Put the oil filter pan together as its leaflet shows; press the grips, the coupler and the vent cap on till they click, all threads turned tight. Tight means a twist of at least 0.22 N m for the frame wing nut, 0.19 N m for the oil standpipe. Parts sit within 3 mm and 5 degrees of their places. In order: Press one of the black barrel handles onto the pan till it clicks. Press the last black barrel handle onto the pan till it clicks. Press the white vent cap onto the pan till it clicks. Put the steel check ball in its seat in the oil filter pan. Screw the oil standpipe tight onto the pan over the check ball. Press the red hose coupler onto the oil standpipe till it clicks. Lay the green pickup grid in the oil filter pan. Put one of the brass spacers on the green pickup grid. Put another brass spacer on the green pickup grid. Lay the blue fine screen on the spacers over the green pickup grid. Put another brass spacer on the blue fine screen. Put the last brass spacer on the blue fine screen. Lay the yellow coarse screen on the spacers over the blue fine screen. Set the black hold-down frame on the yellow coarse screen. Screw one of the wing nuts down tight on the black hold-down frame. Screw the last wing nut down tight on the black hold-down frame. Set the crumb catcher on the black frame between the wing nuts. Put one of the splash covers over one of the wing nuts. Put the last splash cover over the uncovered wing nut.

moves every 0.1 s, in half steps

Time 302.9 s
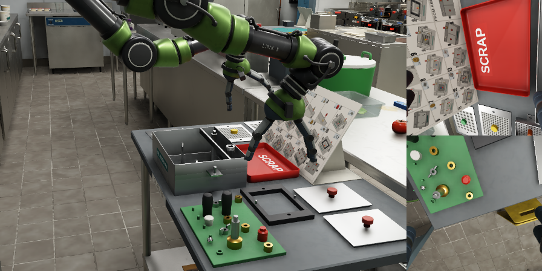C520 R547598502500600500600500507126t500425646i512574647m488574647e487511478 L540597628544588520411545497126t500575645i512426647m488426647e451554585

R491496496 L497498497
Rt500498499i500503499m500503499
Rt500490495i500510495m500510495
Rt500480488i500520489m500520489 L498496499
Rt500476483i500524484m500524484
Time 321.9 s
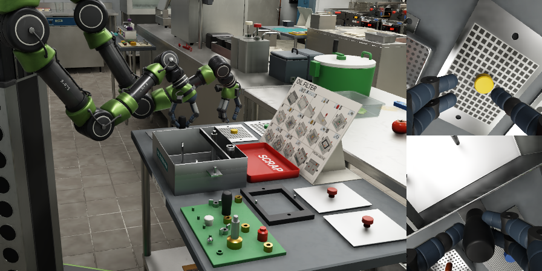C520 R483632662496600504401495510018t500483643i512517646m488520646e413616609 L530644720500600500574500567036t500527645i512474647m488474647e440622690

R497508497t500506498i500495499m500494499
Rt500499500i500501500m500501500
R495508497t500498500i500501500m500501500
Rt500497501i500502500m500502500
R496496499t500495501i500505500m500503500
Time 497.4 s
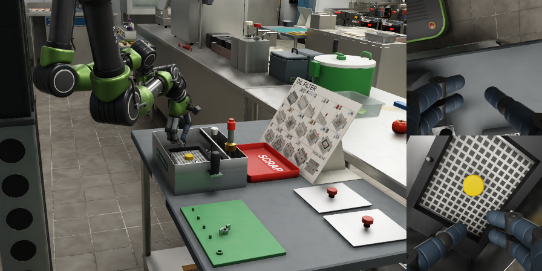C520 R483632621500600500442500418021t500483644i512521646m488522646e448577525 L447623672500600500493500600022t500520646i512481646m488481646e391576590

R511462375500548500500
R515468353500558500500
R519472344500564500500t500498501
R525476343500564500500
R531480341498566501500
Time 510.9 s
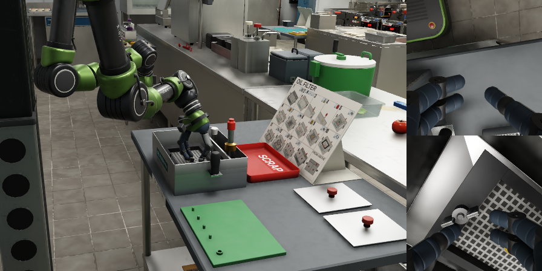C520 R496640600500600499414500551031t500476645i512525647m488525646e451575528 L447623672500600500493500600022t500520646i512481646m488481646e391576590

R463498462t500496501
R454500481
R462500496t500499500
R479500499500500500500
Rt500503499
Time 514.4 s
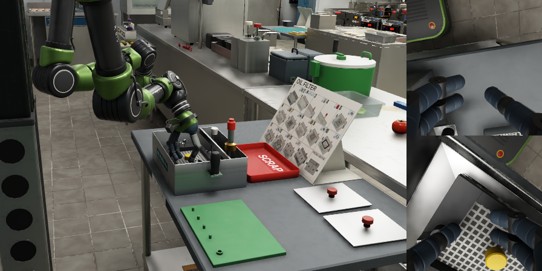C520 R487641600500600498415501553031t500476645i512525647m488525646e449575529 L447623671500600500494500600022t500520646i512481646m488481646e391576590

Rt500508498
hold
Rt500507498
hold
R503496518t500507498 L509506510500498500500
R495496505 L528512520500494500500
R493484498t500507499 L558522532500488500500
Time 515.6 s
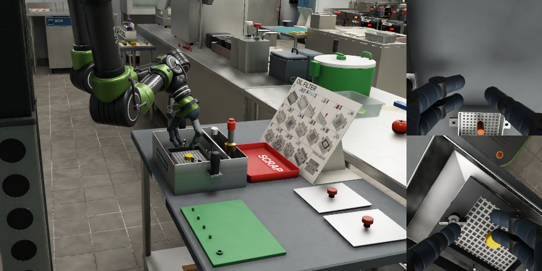C520 R488628598500600500414500551032t500477645i512526647m488526646e448577524 L472633686500600500474500597022t500520646i512481646m488481646e412579612

R560432389500498500500t500496501 L637544565502468499500
R573452369500496500500 L633542567502470499500
R579472359 L617538558501474498500
R582486355 L590530545501480498500
R581500353498498499500 L557520529501486498500
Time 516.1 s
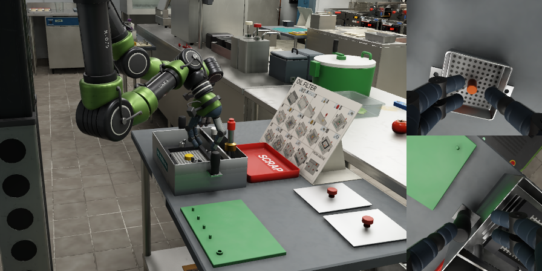C520 R506618568499600501413499549036t500473646i512526647m488526646e445579507 L501643700500600500453500588022t500520646i512481646m488481646e440570632

R580514355498496499500 L528508513
R580528355
R579536358499496498500 L499498498500500500500
R580540357
R580542357499496496500
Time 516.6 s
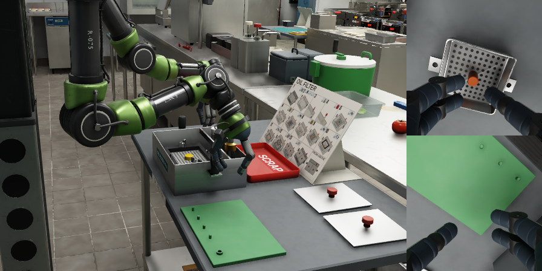C520 R523624538499600500412499547036t500473646i512526647m488526646e437579499 L503644701500600500451500587022t500520646i512481646m488481646e445567636

R580542357
R580542357
R580542357499498498500
R581542359499496498500
R581540359
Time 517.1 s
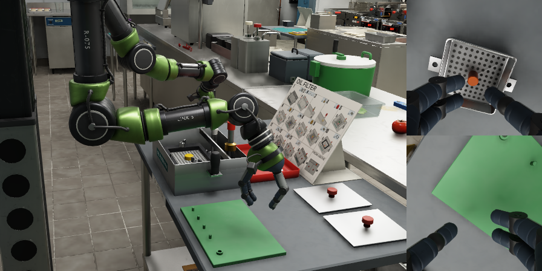C520 R539632511499600501411499545036t500473646i512526647m488526646e439579502 L504644701500600500451500587022t500520646i512481646m488481646e445567636

R578538364
R569534377497498497500
R553528403
R537518435
R518508464
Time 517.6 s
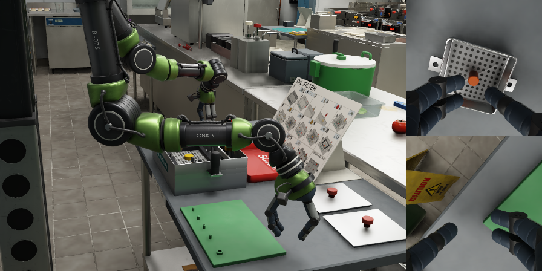C520 R554639487500600500410500543036t500473646i512526647m488526646e451579502 L504644701500600500451500587022t500520646i512481646m488481646e445567636

hold
R499500496
R498500499500500500500
hold
hold
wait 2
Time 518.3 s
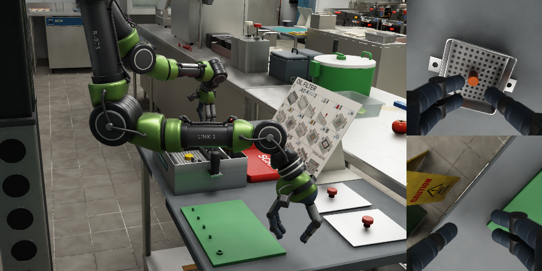C520 R554640485500600500410500543036t500473646i512526647m488526646e452579502 L504644701500600500451500587022t500520646i512481646m488481646e445567636

L498498499
L497496497
hold
hold
hold
L501522504
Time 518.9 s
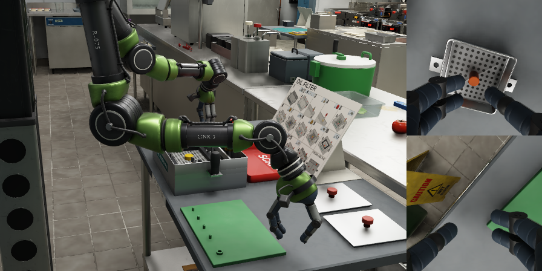C520 R554640485500600500410500543036t500473646i512526647m488526646e452579502 L504643701500600500451500587022t500520646i512481646m488481646e444567635

L504544507
L504562507
L503562503t500495500i500503500m500503500
L500544500i500504500m500504500
L498522499t500494500i500504500
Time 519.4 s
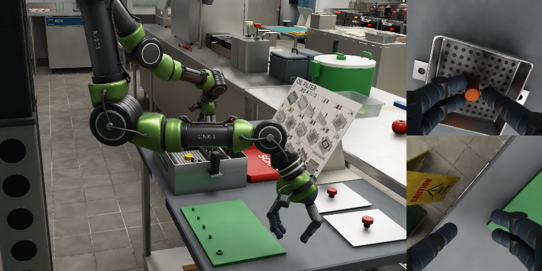C520 R555640485500600500410500543036t500473646i512526647m488526646e452579502 L505655702500600500451500587015t500516646i512484646m488484646e450563640

Lt500494500i500504500m500504500
Lt500495500i500504500m500504500
Li500504500m500504500
Lt500500499i500499500m500504500
Lm500504500
Lt500498499i500501499m500499500
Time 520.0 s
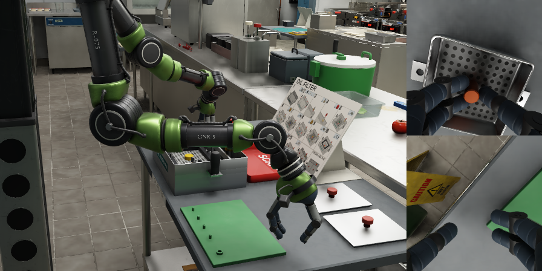C520 R554640485500600500410500543036t500473646i512526647m488526646e452579502 L504656702500600500451500587009t500513645i512485647m488489647e450562640

Lt500491497i500506498m500503498
Lt500487495i500510497m500507497
Lt500488495i500510497m500508497
L497494497
L497472495500502500500i500511496
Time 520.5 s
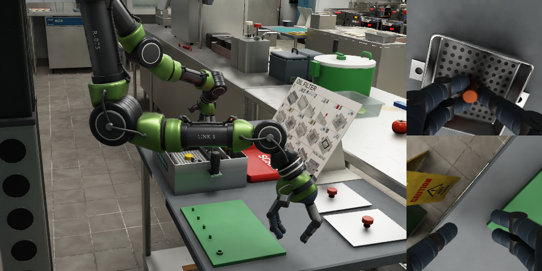C520 R554640485500600500410500543036t500473646i512526647m488526646e452579502 L504655702500600500451500587004t500510645i512486647m488491646e450563640

L496446486500506500500
L494416469499516498500
L489394449499526498500t500489495i500512495
L484382432498534499500t500488495i500513495m500508497
L485376425498538501500t500486494i500514494m500509496
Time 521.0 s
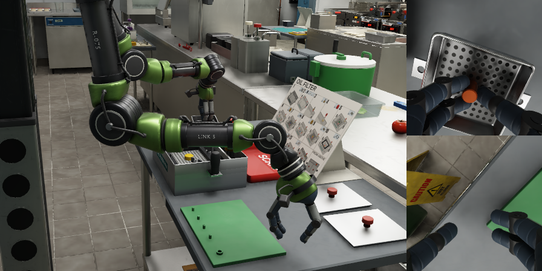C520 R554640485500600500410500543036t500473646i512526647m488526646e452579502 L503636693501600500466501594003t500510645i512486647m488491645e438571629

L486378421498540501500i500515494
L486384421498542501500
L485408413498546501500
L483436403498552501500
L479466388498562501500
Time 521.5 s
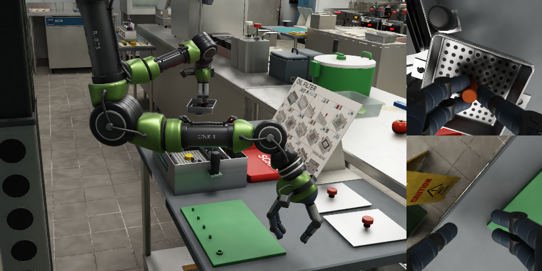C520 R554640485500600500410500543036t500473646i512526647m488526646e452579502 L500616674500600499500501600003t500509645i512486647m488491645e426577618

L477486374496568501500
L475498364496572501500
L476504360496574501500
L476510362498574501500
L476520362496574501500
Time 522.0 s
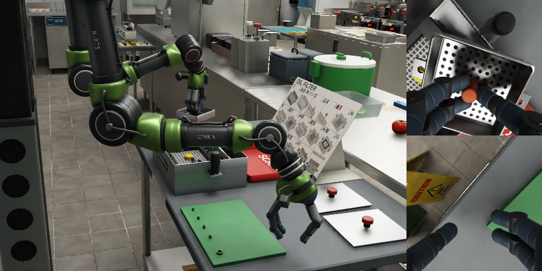C520 R554640485500600500410500543036t500473646i512526647m488526646e452579502 L495616645498600498552502586003t500509645i512486647m488491645e408579608

L477528363496574501500
L476538368496572501500
L478550384496562501500
L482564408496550501500
L489570441498532501500
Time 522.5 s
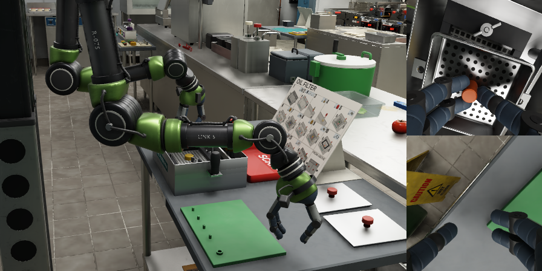C520 R554640485500600500410500543036t500473646i512526647m488526646e453579502 L491626619496600498585504553003t500509645i512486647m488491645e393578607

L494566469
L497546488
Lt500487494i500516493
R498498501
hold
hold
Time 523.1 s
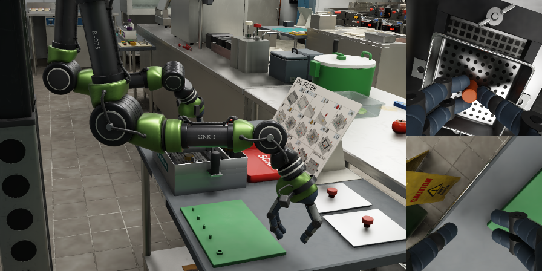C520 R554640485500600500410500543036t500473646i512526647m488526646e453579502 L491633617496600498587504549003t500509645i512487646m488491645e391578607

L500500500
L502504499498498501500
L504508501498496501500
L502510501
L500510500
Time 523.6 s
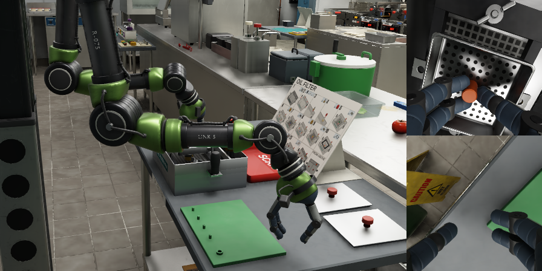C520 R554640485500600500410500543036t500473646i512526647m488526646e453579502 L492635617496600497586505551003t500509645i512487646m488491645e392578607

L498512499
L498512499
L498512501
L498512501
L498512501
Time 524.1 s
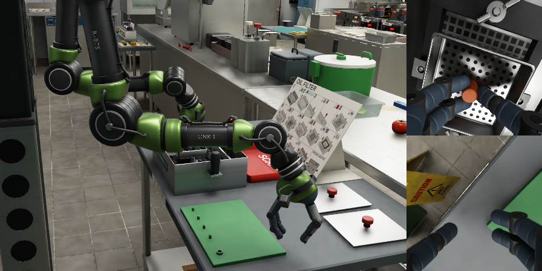C520 R554640485500600500410500543036t500473646i512526647m488526646e453579502 L492638617496600497586505551003t500509645i512487646m488491645e392578607

L498512501t500488495i500517493m500508497
L498510501
hold
hold
hold
R501498504 Lt500494498i500508497m500504499
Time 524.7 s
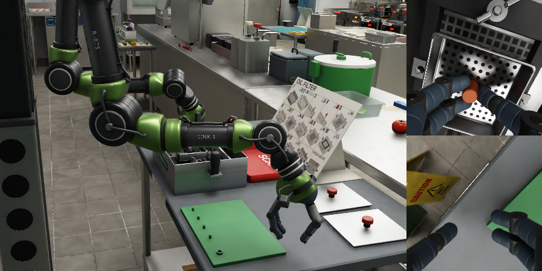C520 R554640485500600500410500543036t500473646i512526647m488526646e453579502 L492639617496600497586505551003t500510645i512487646m488491645e393578607

R504498507 L498500499t500499500i500500501m500500501
Lt500501500i500499500m500498500
Lt500503500i500498500m500497500
R499498502 Lt500504499i500497499m500496499
Lt500508500i500494499m500492500
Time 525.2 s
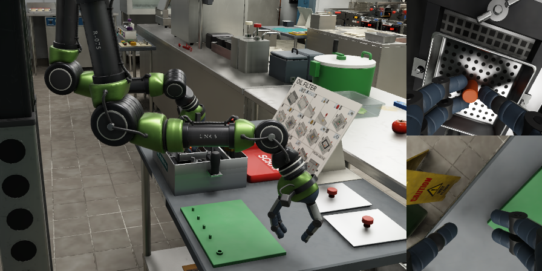C520 R555640486500600500410500543036t500473646i512526647m488526646e453579502 L492640617496600497586505551009t500513645i512484647m488489646e392578607

Lt500507500i500493499m500491500
L498496501i500497500m500494501
L498480501i500501501
L498458501501500498500
L498430501503500495500i500502500
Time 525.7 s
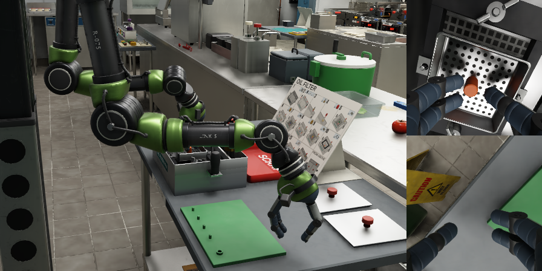C520 R555640486500600500410500543036t500473646i512526647m488526646e453579502 L492635617496600498586504551022t500520645i512480647m488481646e392578607

L496412501504500493500
L496416501
L496432501501500496500
L498460501
hold
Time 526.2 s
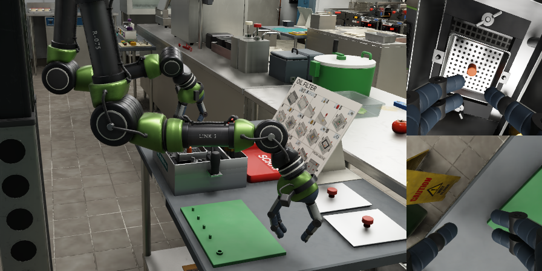C520 R555640486500600500410500543036t500473646i512526647m488526646e453579502 L491621617500600499586500551022t500520645i512481647m488481646e391578608

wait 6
R496498501 L496500501
hold
hold
hold
hold
B499498506
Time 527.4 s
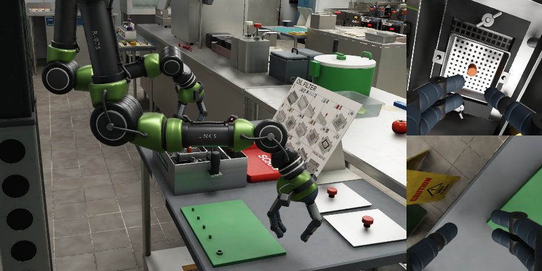C520 R555640486500600500410500543036t500473646i512526647m488526646e453579502 L491621617500600499586500551022t500520645i512481647m488481646e391578607

B497496516
B494493528
B491489539
B489486549
L497498497502500499500 B488484558
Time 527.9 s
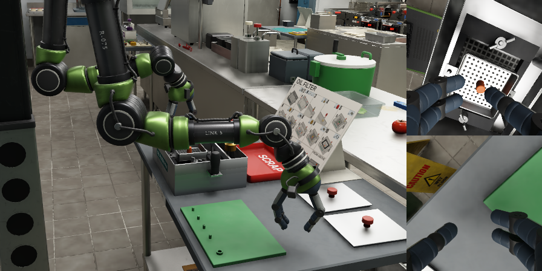C520 R559639499500600500406500533036t500473646i512526647m488526646e456579502 L481621621500600499580501560022t500520645i512481647m488481646e382578600

B487482565
B486480572
B485478577
B484478580
B484477581
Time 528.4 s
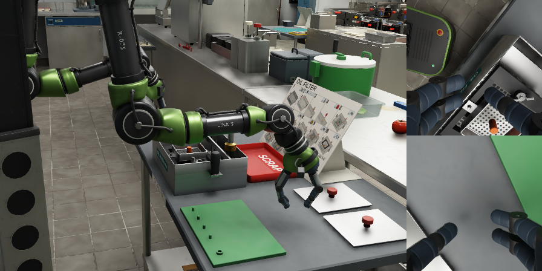C520 R564640528500600500400500507036t500473646i512526647m488526646e464579505 L457621626500600500561500579022t500520645i512481647m488481646e367578579

B484478580
B485478578
B486480573
B487481568
B488483560
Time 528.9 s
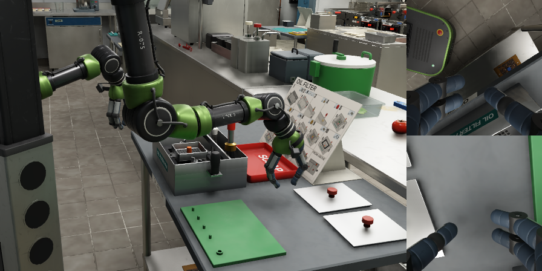C520 R561640559500600500402500479036t500473646i512526647m488526646e471579509 L430621624500600500537500593022t500520645i512481647m488481646e357578554

B489485552
B491489542
B493492531
B496495520
hold
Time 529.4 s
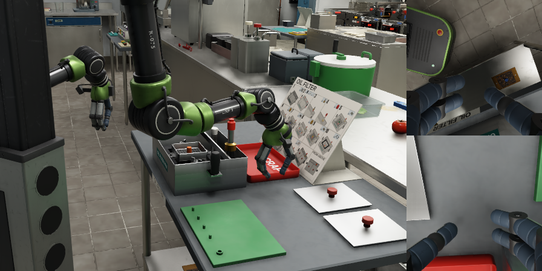C520 R556640574500600500406500465036t500473646i512526647m488526646e474579512 L418621619500600500523500597022t500520645i512481647m488481646e355578541

hold
hold
R518500497500502500500 B500500501
R542500495500506500500
R581504493500510500500
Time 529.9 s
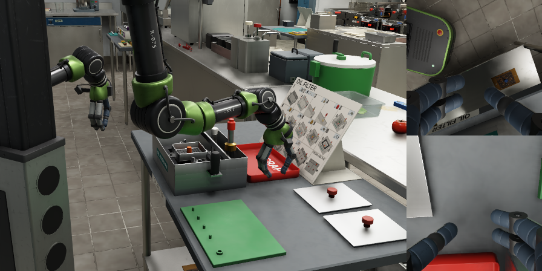C520 R557640575500600500406500465036t500473646i512526647m488526646e476578514 L417621620500600500523500597022t500520645i512481647m488481646e354578540

R610508492500514500500
R632508492500516500500
R643508494500518500500
R641508492499518498500
R630506491499516498500
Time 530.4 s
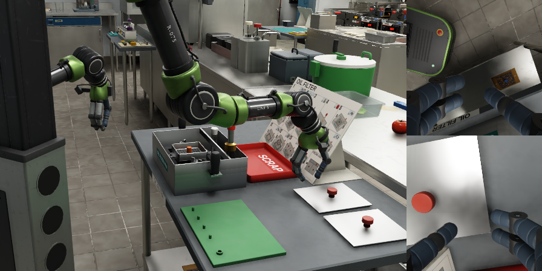C520 R586642574499600500403499477036t500473646i512526647m488526646e497572525 L417621620500600500523500597022t500520645i512481647m488481646e354578540

R603502492499512498500
R575500493501510498500
R540498496
R516498498
hold
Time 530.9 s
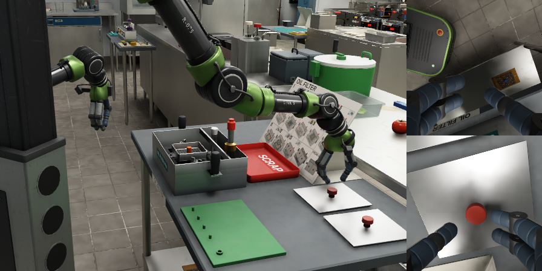C520 R602643573500600500401500484036t500473646i512526647m488526646e511563530 L417621620500600500523500597022t500520645i512481647m488481646e354578540

hold
hold
R496518501
R496540501
R496554499
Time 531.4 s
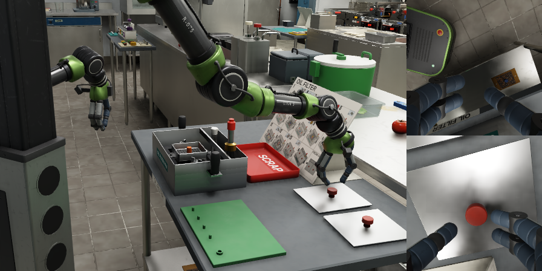C520 R602645573500600500401500484036t500473646i512526647m488526646e512563531 L417621620500600500523500597022t500520645i512481647m488481646e354578540

R498554499t500505500i500495500m500496500
R498536499i500494500m500495500
R498518499t500506500
Rt500506500i500494500m500495500
Rt500505500i500499500m500495500
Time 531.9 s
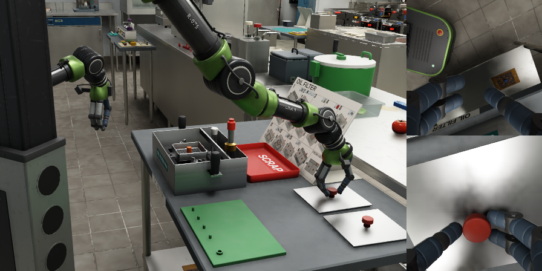C520 R602654573500600500401500484025t500479646i512522647m488521646e516559533 L417621620500600500523500597022t500520645i512481647m488481646e354578540

Rt500506500
Rt500502499i500498499m500500501
Rt500509496i500491497m500495498
Rt500516493i500484495m500488496
Rt500521490i500480493m500483493
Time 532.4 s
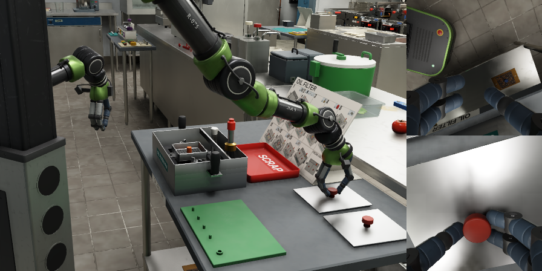C520 R602654573500600500401500484020t500482645i512521647m488519646e516559533 L417621620500600500523500597022t500520645i512481647m488481646e354578540

R495494497
R489474497
R478450493
R451428486500500500500
R417416476
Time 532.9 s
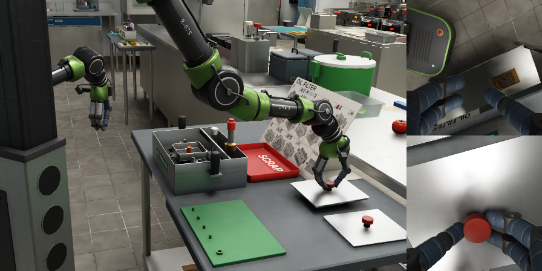C520 R597646572500600500401500484019t500483645i512521647m488518646e509565529 L418621620500600500523500597022t500520645i512481647m488481646e354578540

R392416473
R381416473
R376422477
R377424480499500502500
R377424487
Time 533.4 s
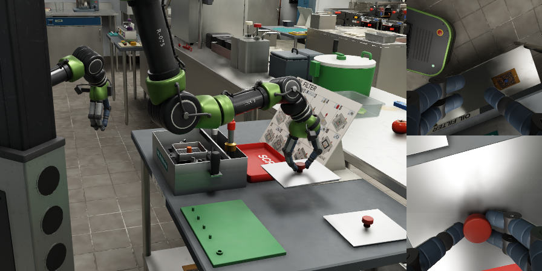C520 R572629567500600500401500484019t500483645i512521647m488518646e484577517 L417621620500600500523500597022t500520645i512481647m488481646e354578540

R376424493
R374424500
R373424506
R375424514499500504500
R376426524
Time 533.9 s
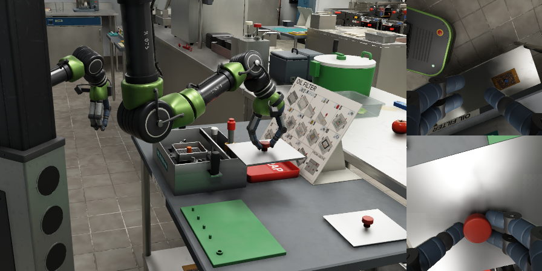C520 R545613567499600500401499484019t500483645i512521647m488518646e468579507 L417621620500600500523500597022t500520645i512481647m488481646e354578540

R379428536
R382430545
R384432555
R387438565
R390452578501500504500
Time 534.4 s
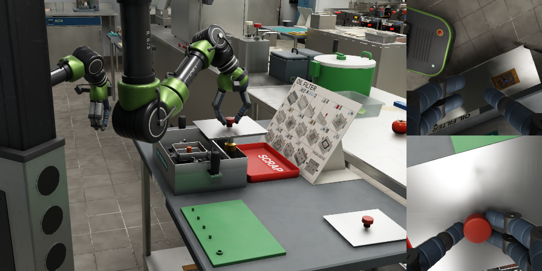C520 R519599578499600499401499484019t500483645i512521647m488518646e466579506 L417621620500600500523500597022t500520645i512481647m488481646e355578540

R393470590
R401486602
R407496611t500519492
R415504617499500502500
R422510622
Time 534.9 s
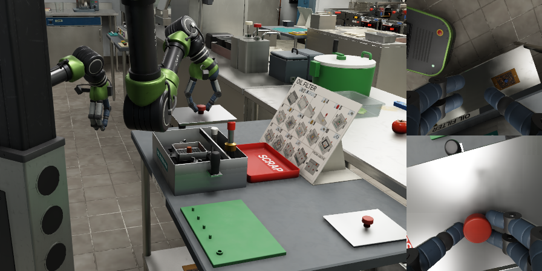C520 R501597598497600499401497484019t500483645i512521647m488518646e468578519 L417621620500600500523500597022t500520645i512481647m488481646e354578540

R431524623
R439540621
R448556619503500503500
R455568613
R464578600
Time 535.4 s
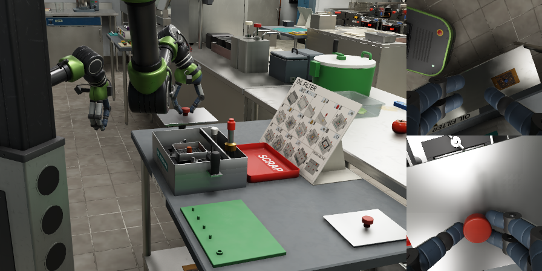C520 R487607624496600498401496484019t500483645i512521647m488518646e467573539 L417621620500600500523500597022t500520645i512481647m488481646e354578540

R472586584
R483582554
R493572527
R498546507
hold
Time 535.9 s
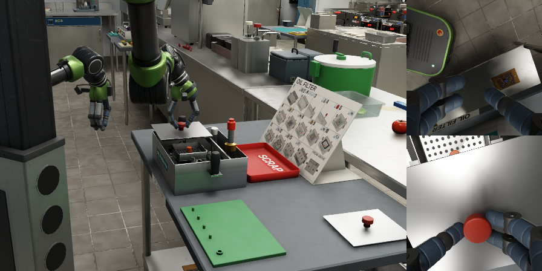C520 R483624636496600499401496484019t500483645i512521647m488518646e466569547 L417621620500600500523500597022t500520645i512481647m488481646e354578540

hold
R501498498500500500500
hold
hold
hold
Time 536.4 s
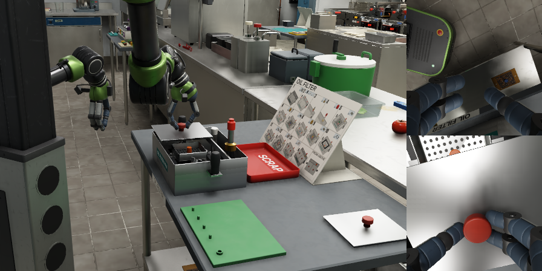C520 R484625636496600499401496484019t500483645i512521647m488518646e466569547 L417621620500600500523500597022t500520645i512481647m488481646e354578540

hold
R501496498
R503496497
hold
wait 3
R499500498499500498500
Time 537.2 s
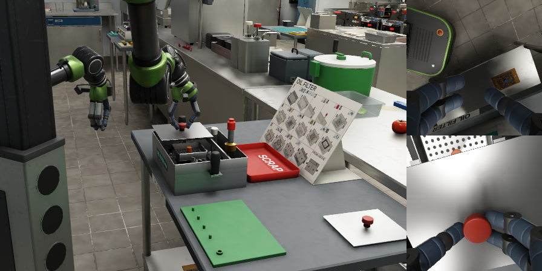C520 R484625636496600499401496484019t500483645i512521647m488518646e467569547 L417621620500600500523500597022t500520645i512481647m488481646e354578540

R499504498497500497500
R499508498t500518493m500483493
R499508498499500498500
R499510498
R499510496
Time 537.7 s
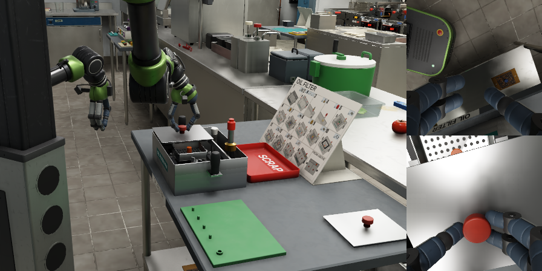C520 R484627636497600498401497484019t500482645i512520647m488518646e466569548 L417621620500600500523500597022t500520645i512481647m488481646e354578540

R501512498
R501510498
R499508498
hold
hold
hold
